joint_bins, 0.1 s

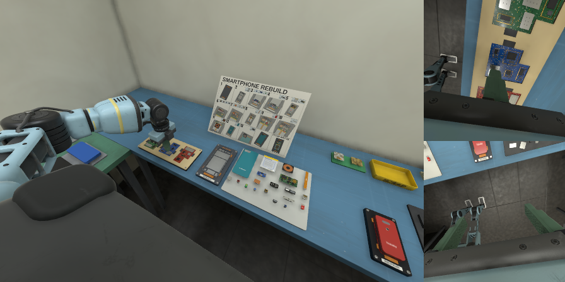R joints 21 117 14 124 120 -86 36, 336 -383 1141, 0 0 -100, 0 -100 0, 110. L joints 89 64 -82 85 82 -78 110, 498 464 862, 0 0 -100, 100 -1 0, 0. Torso joints 458. Base. Head 29 43. Camera 156 40 1379, 64 35 -68, 48 -88 0

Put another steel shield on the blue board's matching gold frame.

127 129 129 128 128 129 128 255 129 128 129 128 129 126 127 1 128 128 128 128 128 128
